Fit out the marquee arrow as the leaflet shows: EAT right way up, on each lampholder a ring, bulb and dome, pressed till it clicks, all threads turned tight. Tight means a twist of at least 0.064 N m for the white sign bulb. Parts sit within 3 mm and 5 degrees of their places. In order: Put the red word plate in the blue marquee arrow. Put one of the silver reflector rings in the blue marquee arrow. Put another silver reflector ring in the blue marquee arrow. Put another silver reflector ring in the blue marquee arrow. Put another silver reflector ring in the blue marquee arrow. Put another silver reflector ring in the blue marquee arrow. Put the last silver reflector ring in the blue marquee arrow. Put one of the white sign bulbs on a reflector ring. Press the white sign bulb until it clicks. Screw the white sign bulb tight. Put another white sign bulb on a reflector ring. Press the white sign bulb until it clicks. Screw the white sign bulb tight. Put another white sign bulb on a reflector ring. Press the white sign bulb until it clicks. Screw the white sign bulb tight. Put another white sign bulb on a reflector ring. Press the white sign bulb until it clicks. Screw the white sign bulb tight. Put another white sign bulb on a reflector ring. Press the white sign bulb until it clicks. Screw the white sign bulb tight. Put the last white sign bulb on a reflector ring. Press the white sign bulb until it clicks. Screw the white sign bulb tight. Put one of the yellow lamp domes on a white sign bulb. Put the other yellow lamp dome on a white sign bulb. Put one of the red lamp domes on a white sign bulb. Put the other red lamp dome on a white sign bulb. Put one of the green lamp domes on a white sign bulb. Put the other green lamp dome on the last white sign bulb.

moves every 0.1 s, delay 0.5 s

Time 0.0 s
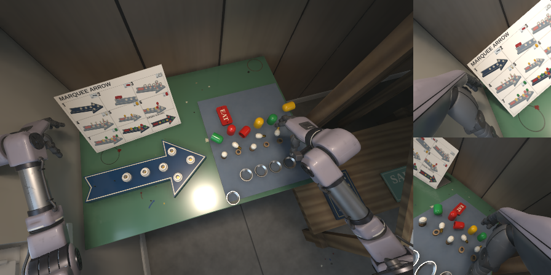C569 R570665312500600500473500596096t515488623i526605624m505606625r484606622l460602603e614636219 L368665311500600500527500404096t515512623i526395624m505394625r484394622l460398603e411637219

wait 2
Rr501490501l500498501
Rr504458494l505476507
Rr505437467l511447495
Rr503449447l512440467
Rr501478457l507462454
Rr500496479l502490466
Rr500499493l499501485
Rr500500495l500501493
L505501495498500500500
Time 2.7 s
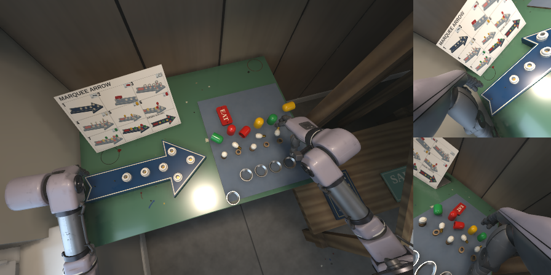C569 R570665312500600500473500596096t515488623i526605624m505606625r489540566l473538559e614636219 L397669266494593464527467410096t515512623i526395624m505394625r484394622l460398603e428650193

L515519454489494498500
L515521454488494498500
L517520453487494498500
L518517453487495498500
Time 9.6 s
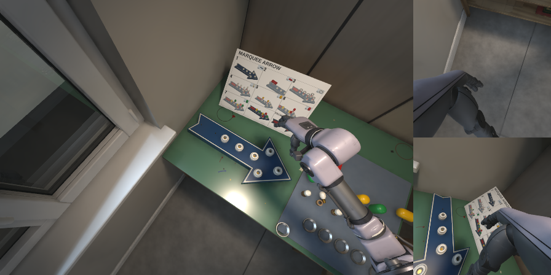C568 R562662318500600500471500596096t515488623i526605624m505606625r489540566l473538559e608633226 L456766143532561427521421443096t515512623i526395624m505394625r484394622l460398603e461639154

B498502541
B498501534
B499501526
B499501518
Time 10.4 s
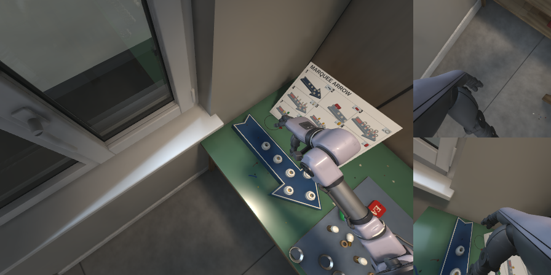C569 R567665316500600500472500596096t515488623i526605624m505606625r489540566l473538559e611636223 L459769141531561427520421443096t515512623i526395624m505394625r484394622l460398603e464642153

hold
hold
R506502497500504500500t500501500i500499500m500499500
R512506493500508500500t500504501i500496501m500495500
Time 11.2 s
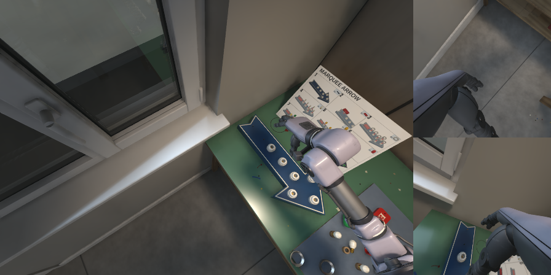C569 R573665315500600500472500596096t515488623i526605624m505606625r489540566l473538559e618636222 L465769141531561427520421443096t515512623i526395624m505394625r484394622l460398603e470643152

R527513483500519500500t500510501i500497500m500495500r500500499l500500499
R527513484500519499500t500503500i500499500m500498500r500500499l500499500
R527513483500519499500t500504500i500496500m500495500r500500501
R526513483500519500500t500503500i500498500m500497500r500500501
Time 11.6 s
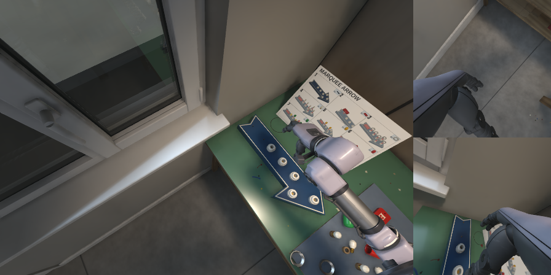C569 R580668311500600500490500599087t515496624i525597626m505598625r489540566l473538559e624630216 L465769141531561427520421443096t515512623i526395624m505394625r484394622l460398603e470643152

R527513483500519500500t500516499i499492500m500491499r500500498l500501498
R527512484500519500500t499500500i500499500m500498500r500500499l500501500
R527512483500519500500t500496500
R527513483500519500500r500500501
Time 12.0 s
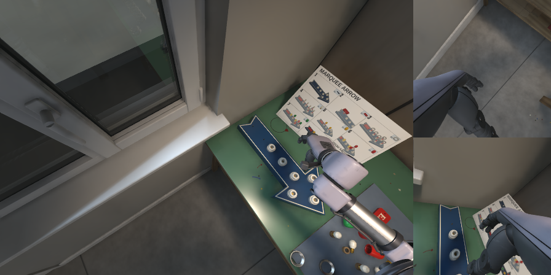C569 R592674303500600500519500598071t515505625i525591626m505592625r489540566l473538559e631621209 L465769141531561427520421443096t515512623i526395624m505394625r484394622l460398603e470643152

R526513484500519500500
R526513484499519499500m500501500
R527512483499519499500
R527512483500519500500
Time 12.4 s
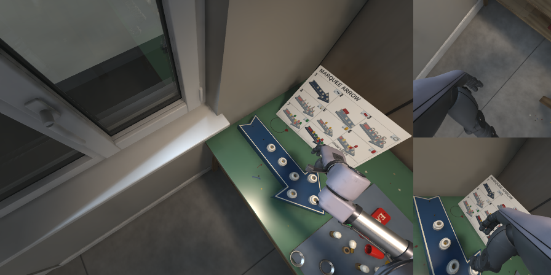C569 R603680296500600500546500589056t515514624i524585626m505585625r489540565l473538558e636613206 L465769141531561427520421443096t515512623i526395624m505394625r484394622l460398603e470643152

R528512483500519500500
R527513483500519500500
R526513484500519499500
R526512484499519500500
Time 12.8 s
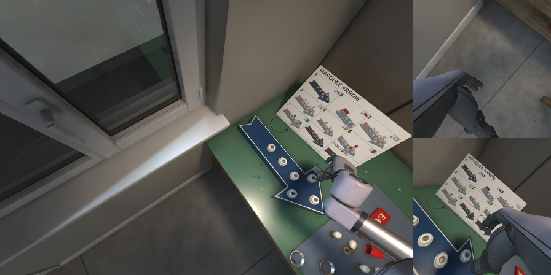C569 R615685289500600500569500572067t515506625i524588626m505588625r489540566l473538559e639609205 L465769141531561427520421443096t515512623i526395624m505394625r484394622l460398603e470643152

R526512484499519500500
R527512484500519499500
R526513483500519500500
R526512483500518500500
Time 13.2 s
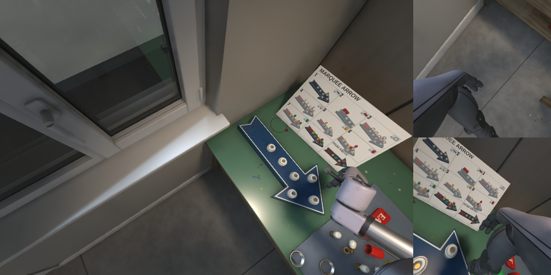C569 R627691282500600500587500550067t515506625i524588626m505588625r489540566l473538559e641604206 L465769141531561427520421443096t515512623i526395624m505394625r484394622l460398603e470643152

R527511485500518500500
R526512484499519500500
R526512484499519500500
R526512484500519499500
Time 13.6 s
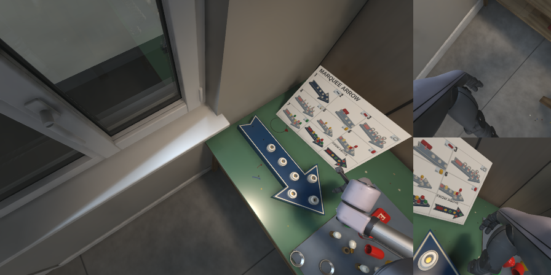C569 R638696275500600500597500523067t515506625i524588626m505588625r489540566l473538559e642603206 L465769141531561427520421443096t515512623i526395624m505394625r484394622l460398603e470643152

R527512483500519499500
R526512483500519500500
R527512484500519500500
R527512484499519500500
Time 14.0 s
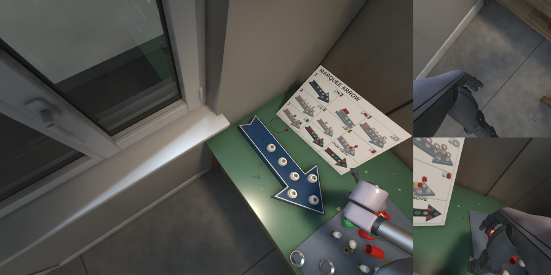C569 R650702268499600500600501495067t515506625i524588626m505588625r489540566l473538559e644601209 L465769141531561427520421443096t515512623i526395624m505394625r484394622l460398603e470643152

R526512483499519500500
R526512483500519500500
R526512483500519500500
R526512484500518499500
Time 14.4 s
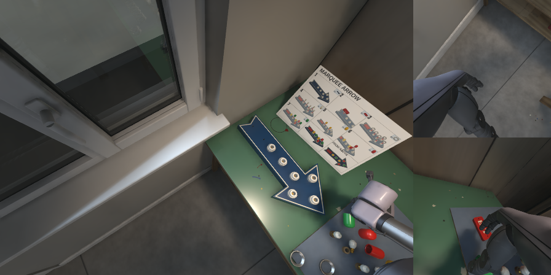C569 R661707261500600501594500467067t515506625i524588626m505588625r489540566l473538559e643602210 L465769141531561427520421443096t515512623i526395624m505394625r484394622l460398603e470643152

R524512486499517499500
R521511487499515500500
R514509491500510500500
R508507495500505499500
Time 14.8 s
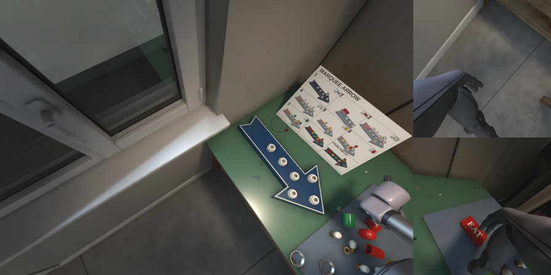C569 R673713254499600500581501442067t515506625i524588626m505588625r489540566l473538559e642605212 L465769141531561427520421443096t515512623i526395624m505394625r484394622l460398603e470642152

R503505498
hold
R500501500
hold
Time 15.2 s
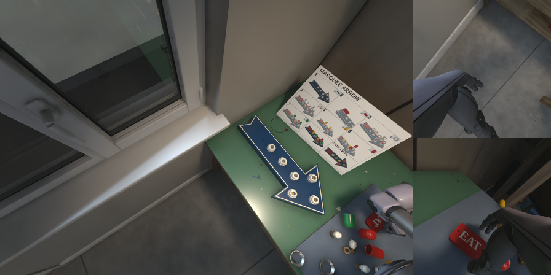C569 R683718248499600500563500423067t515506625i524588626m505588625r489540566l473538559e638612215 L465769141531561427520421443096t515512623i526395624m505394625r484394622l460398603e470642152

hold
hold
R502505501
R503510501
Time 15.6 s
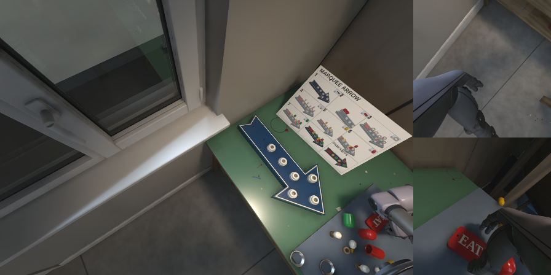C569 R686720246500600500560500420067t515506625i524588626m505588625r489540566l473538559e636616216 L465769141531561427520421443096t515512623i526395624m505394625r484394622l460398603e470643152

R503515502
R503517502m500498500
R502515502t500504500i500496500m500495500
R501509501t500507500i499493500m500492500
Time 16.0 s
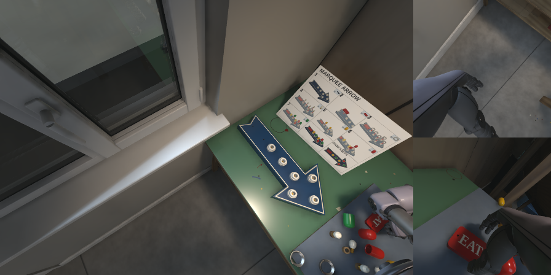C569 R686720246500600500560500420067t515506625i524588626m505588625r489540566l473538559e636616216 L465769141531561427520421443096t515512623i526395624m505394625r484394622l460398603e470643152

R501504500t500510500i499490500m500490500
Rt500510500i499489500m500489500
Rt500505500i499489500m500495500
Rt500508499i500498499m500497499r500500499
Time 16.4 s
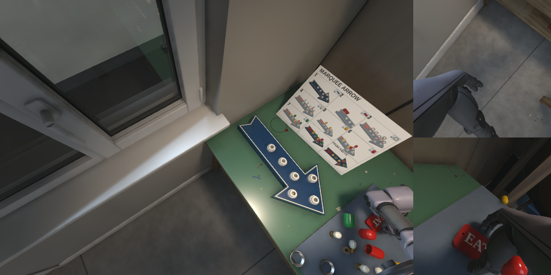C569 R687727247500600500560500420067t515506625i524588626m505587625r489540566l473538559e630624220 L465769141531561427520421443096t515512623i526395624m505394625r484394622l460398603e470643152

Rt501519497i500495499m500493498r500500497l500500497
Rt502528495i499491498m500489497
R501499500t502525495i499488498m500488497r500500497
R500492500t502527494i499485497m500485496r500500497l500500498
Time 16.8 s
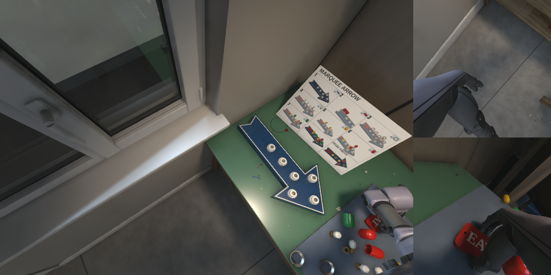C569 R687728247500600500560500420052t515512625i523579626m505579626r489540566l473538559e628627222 L465769141531561427520421443096t515512623i526395624m505394625r484394622l460398603e470642152

R499484502l500500498
R493477507500498500500i499486498r500500497l500500498
R484475513500495501500
R473478521500490501500r500501497l500501498
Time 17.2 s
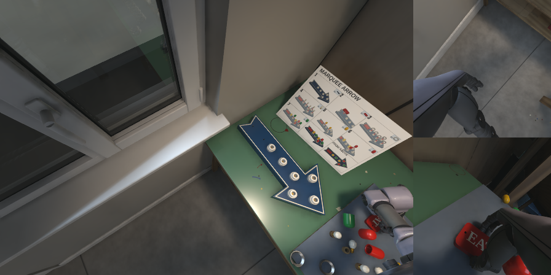C569 R687728247500600500560500420050t515514624i523579626m505579625r489540563l473538557e628627222 L465769141531561427520421443096t515512623i526395624m505394625r484394622l460398603e470643152

R465483528500487501500
R459487532500486501500
R459489533500486500500t503527495r500501499l500501498
R459491534500485500500
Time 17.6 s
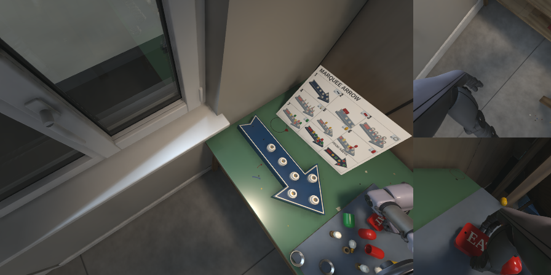C569 R685721249501600500562500421050t515513624i523578625m505579625r489540560l473538554e633620218 L465769141531561427520421443096t515512623i526395624m505394625r484394622l460398603e470642152

R458492535500485501500
R458494535500485501500r500501499l500501499
R458495535500485500500
R457496534501485500500
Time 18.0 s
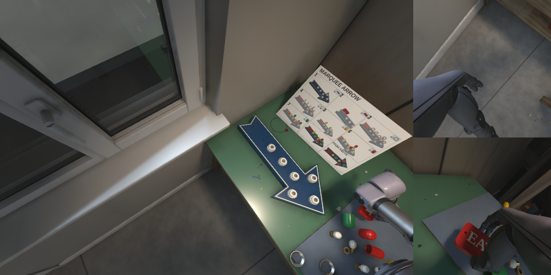C569 R670714261500600500576500435050t515514624i523579625m505579625r488541557l473539553e638613215 L465769141531561427520421443096t515512623i526395624m505394625r484394622l460398603e470643152

R456497535501484500500
R457498535500484500500
R457499535500485500500
R457499535500485500500
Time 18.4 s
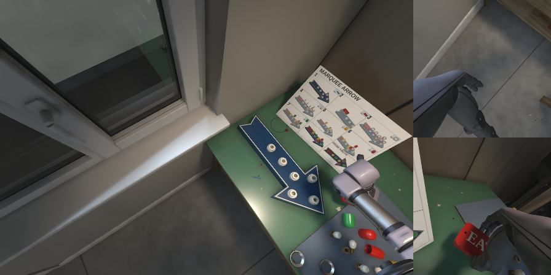C569 R652710276500600500588500453050t515513624i523579625m505578625r488542556l472540551e632622215 L465769141531561427520421443096t515512623i526395624m505394625r484394622l460398603e470643152

R457498535500484500500
R458498534501485500500
R457499534501485500500
R458499534501485500500
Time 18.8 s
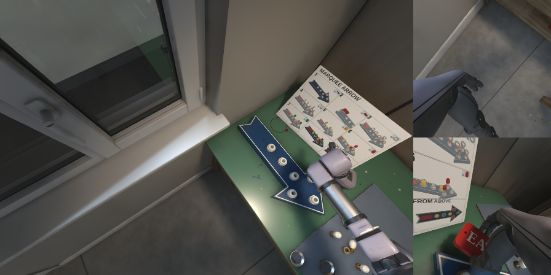C569 R633709290500600500597500475050t515513624i523579625m505578625r488543556l472540550e617636217 L465769141531561427520421443096t515512623i526395624m505394625r484394622l460398603e470642152

R457500535500485500500
R458501534500485500500
R459502533501485500500
R458503533501485500500
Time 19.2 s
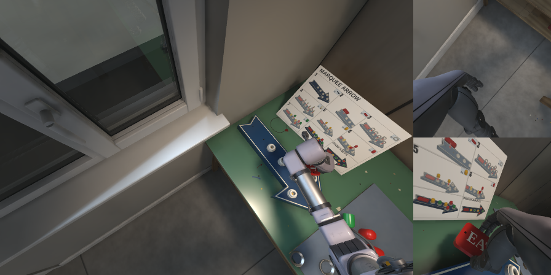C569 R615708305500600500600500497050t515513624i523579625m505578625r488543556l472540550e598647224 L465769141531561427520421443096t515512623i526395624m505394625r484394622l460398603e470642152

R458504534501485500500
R458506534500485501500
R459507533500485501500
R462508532501486500500
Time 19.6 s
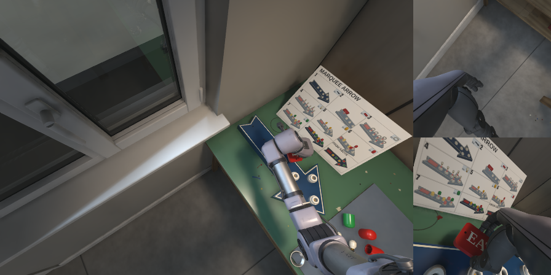C569 R596708320500600499598500520050t515513624i523579625m505578625r488543556l472540550e580652233 L465769141531561427520421443096t515512623i526395624m505394625r484394622l460398603e470643152

R468509527501488500500
R478508518501492501500
R488507509501496501500
R497505502
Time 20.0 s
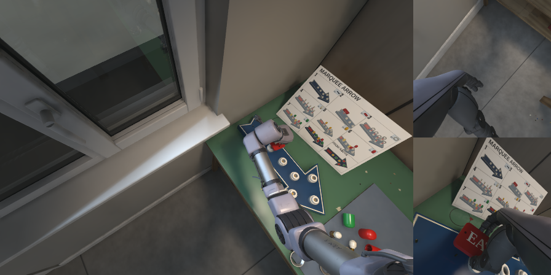C569 R578710335500600499591500542050t515513624i523579625m505578625r488543556l472540550e565652242 L465769141531561427520421443096t515512623i526395624m505394625r484394622l460398603e470643152

R500503500500499500500
hold
R501501500
hold
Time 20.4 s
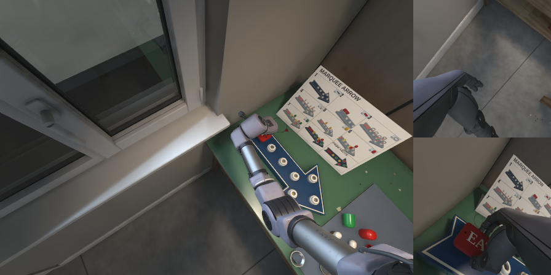C569 R566714344500600500584500555050t515513624i523579625m505578625r488543556l472540550e556649251 L465769141531561427520421443096t515512623i526395624m505394625r484394622l460398603e470643152

hold
hold
R501502500
R501504500499501499500
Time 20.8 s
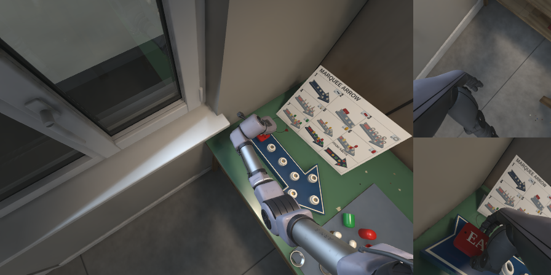C569 R565715345500600500583500556050t515513624i523579625m505578625r488543556l472540550e556649252 L465769141531561427520421443096t515512623i526395624m505394625r484394622l460398603e470643152

R501506500
R500507501499500499500
R501507500
R501506501500500499500
R500505500
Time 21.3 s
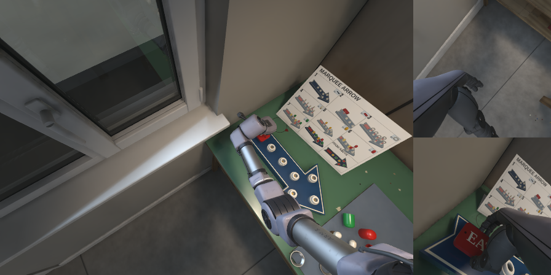C569 R565716345500600500583500556050t515513624i523579625m505578625r488543556l472540550e556649252 L465769141531561427520421443096t515512623i526395624m505394625r484394622l460398603e470643152

R500504500
hold
hold
hold
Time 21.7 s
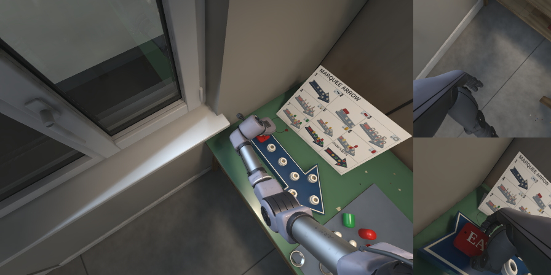C569 R566719345502600498583500556050t515513624i523579625m505578625r488543556l472540550e555648254 L465769141531561427520421443096t515512623i526395624m505394625r484394622l460398603e470643152

R500501500t501514498i500493499m500493498
R500502500t499500500i500499500m500499500
R500502500t500499500i500501500m500501500
hold
Rt501500500i500501500m500501500
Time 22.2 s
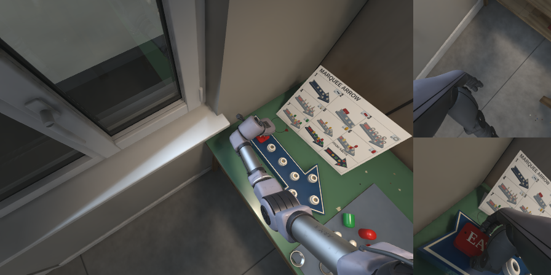C569 R566720345502600498583499555050t515513624i523578625m505578625r488543556l472540550e555648254 L465769141531561427520421443096t515512623i526395624m505394625r484394622l460398603e470643152

Ri500501500m500501500
Rt500496500i500505500m500505500
Rt500493500i501508500m500508500r500498505l500499504
Rt500493500i501506500m500506500r500499505
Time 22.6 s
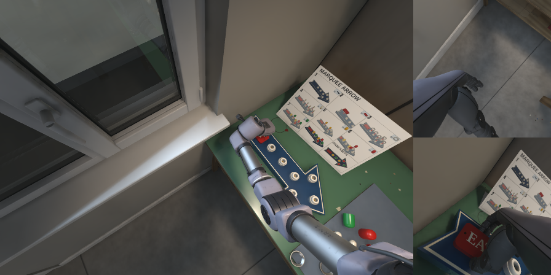C569 R566721345502600498583499555054t514511624i523579625m505580625r488543556l472540550e555647255 L465769141531561427520421443096t515512623i526395624m505394625r484394622l460398603e470643152

Rt500498500r500499505l500499504
Rr500499505l500499504
R500494500r500499505l500499504
R500485500t500501500l500499504
R500475500
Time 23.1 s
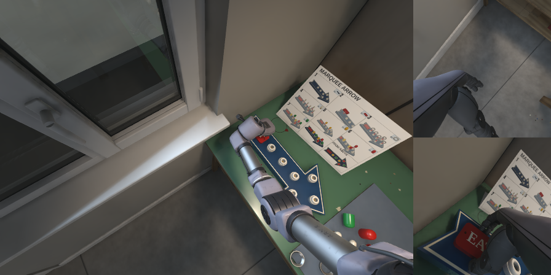C569 R566721345502600498583499555065t515506624i524586625m505586625r488541558l472540552e555647255 L465769141531561427520421443096t515512623i526395624m505394625r484394622l460398603e470643152

R500469500l500499501
R500475500
hold
hold
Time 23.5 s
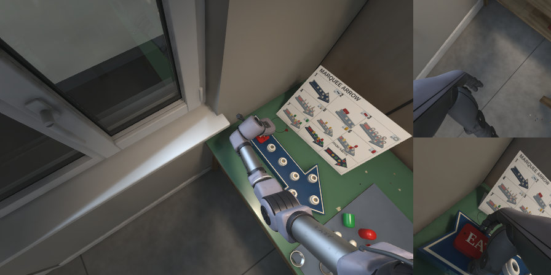C569 R566719345502600499583499555067t515505624i524587625m505587625r489540565l473538558e555648254 L465769141531561427520421443096t515512623i526395624m505394625r484394622l460398603e470643152

hold
hold
B499504493
B498513480
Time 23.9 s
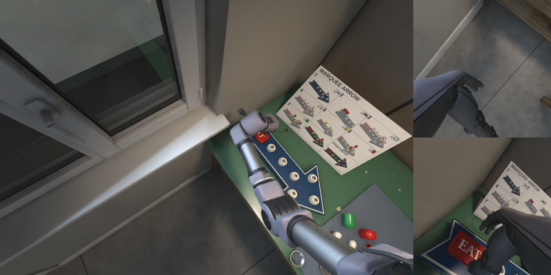C569 R566708345502600499583499555067t515506624i524587625m505587625r489540566l473538559e555649251 L465769141531561427520421443096t515512623i526395624m505394625r484394622l460398603e470643152

B497525465
B496535450
B495543439
B495547432
R499500500 B495549430
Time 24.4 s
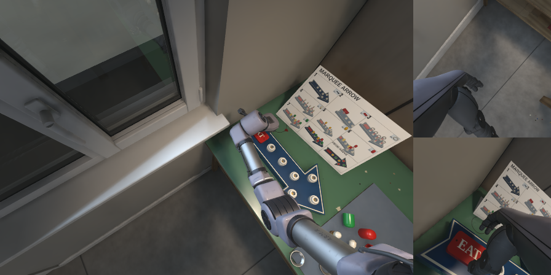C569 R566708344502600499584499555067t515506624i524587625m505587625r489540566l473537559e555649251 L464769141531561427520421442096t515512623i526395624m505394625r484394622l460398603e469643152

B496548431
B496544438
B496537447
B496527460
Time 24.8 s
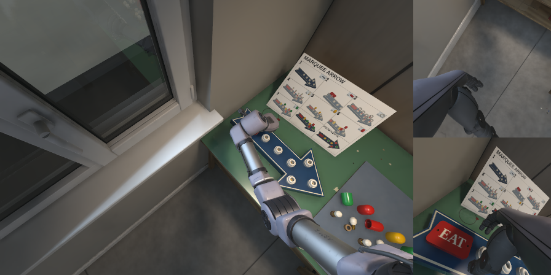C568 R566708342502600498586499552067t515506624i524587625m505587625r489540566l473537559e552649249 L456769143527561425517421442096t515512623i526395624m505394625r484394622l460398603e462642154

B498515477
hold
hold
hold
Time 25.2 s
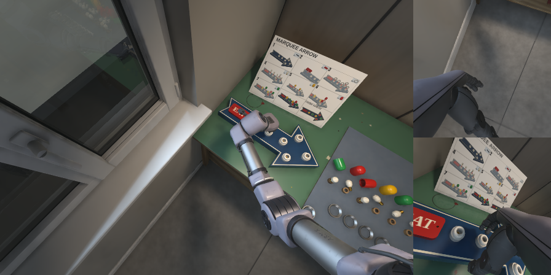C569 R563708339502600498584499554067t515506624i524587625m505587625r489540566l473537559e551648246 L458769137529561426519421442096t515512623i526395624m505394625r484394622l460398603e463642149

hold
hold
hold
R508501493
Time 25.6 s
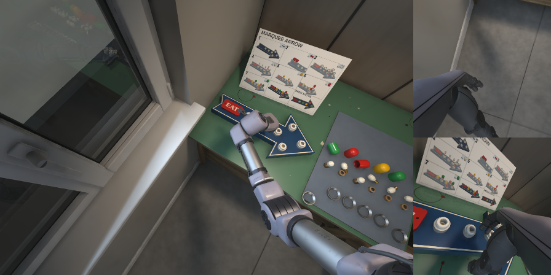C569 R562706345502600499584499555067t515506624i524587625m505587625r489540566l473537559e551646252 L459766142531561427520421443096t515512623i526395624m505394625r484394622l460398603e465640154

R517502484500499500500
R529504473500498500500
R536505467500498500500
R539505464500498500500
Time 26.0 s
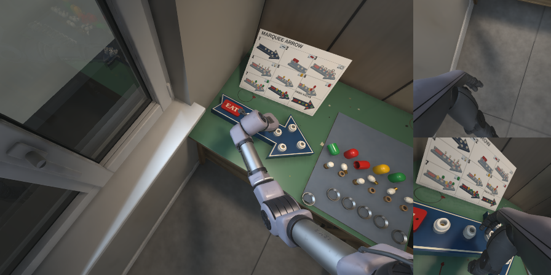C569 R562706345502600498584499555067t515506624i524587625m505587625r489540566l473537559e551646252 L459767142531561427520421443096t515512623i526395624m505394625r484394622l460398603e465640153

R540504463500498501500
R540505463500498501500
R539505464500498500500
R539505464500498500500
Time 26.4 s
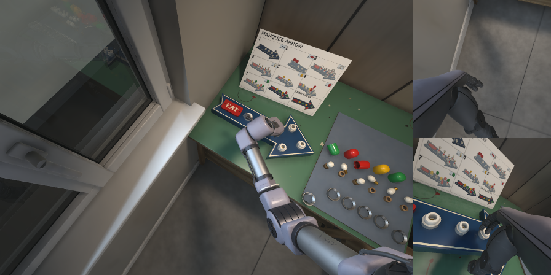C569 R569706339502600499583499556067t515506624i524587625m505587625r489540566l473537559e557648245 L459767142531561427520421443096t515512623i526395624m505394625r484394622l460398603e465640153

R539505464501497500500
R539505464
R540505464500498501500
R539504464500498501500
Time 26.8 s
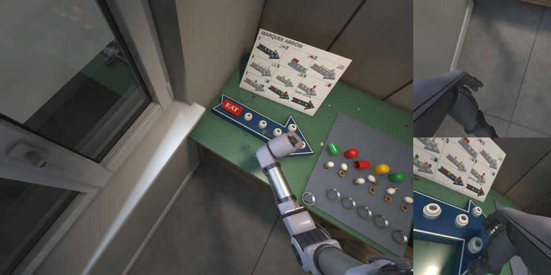C569 R586708323501600499581500559067t515506624i524587625m505587625r489540566l473537559e573650228 L460766142531561427520421443096t515512623i526395624m505394625r484394622l460398603e465640153

R540504463500498500500
R539505464500498500500
R539505465500498500500
R539505464500498501500
